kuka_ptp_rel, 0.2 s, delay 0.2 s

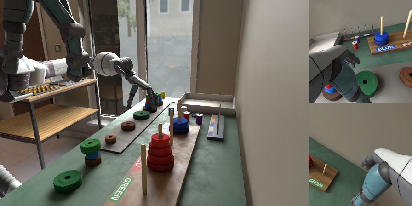R joints 136 46 -61 97 73 -101 45, 785 -230 1214, 0 0 -100, 100 0 0, 119, tips 21 -14 152, 30 130 154, 6 130 155. L joints 105 95 -67 119 81 -52 47, 644 469 920, 7 -32 -94, -98 -21 0, 118, tips 21 11 152, 30 -127 155, 6 -127 154. Torso joints 292. Base. Camera 1054 -468 1246, -32 90 -29, 94 33 -1

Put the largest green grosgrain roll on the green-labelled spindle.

R: PTP_REL {A1 0.05, A2 0.06, A3 0.05, A4 0.15, A5 0.05, A6 -0.07, A7 0.08}
L: PTP_REL {A1 -1.17, A2 -0.15, A3 -0.70, A4 0.41, A5 -1.73, A6 1.52, A7 1.21}
L: GRIP(90.2)
L: SET_thumb({thumb_x 0.2, thumb_y -6.5, thumb_z 0.0})
L: SET_index({index_x -0.1, index_y 6.2, index_z 0.4})
L: SET_middle({middle_x 0.0, middle_y 6.8, middle_z 0.0})
